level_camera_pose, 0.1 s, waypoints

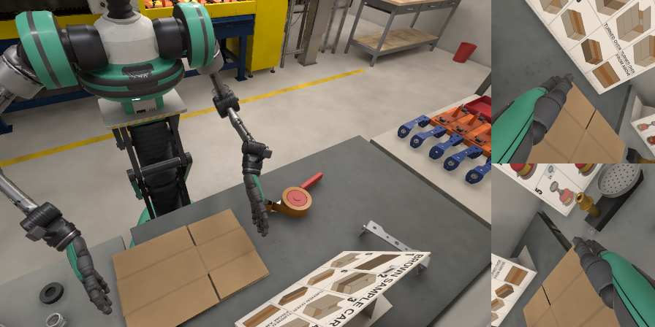R -264 658 275, 96 27 13, -6 60 -80, 30, tips 55 104 74, 26 143 97, 5 154 102, -17 145 98, -40 122 87. L 23 659 439, -61 26 -75, -70 -61 37, 30, tips 55 -104 74, 27 -143 97, 5 -154 102, -18 -145 97, -40 -123 85. Base. Camera 796, 5 70 71, 100 -7 0
R434665319596527513494560420030t500500500i500500500m500500500r500500500l500500500 L506665360439526425430439537030t500500500i500500500m500500500r500500500l500500500 B500500500

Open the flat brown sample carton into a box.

R434665319595527513494560420030t501500500m499500500l500501498 L506666360439526425429439536030t500501500
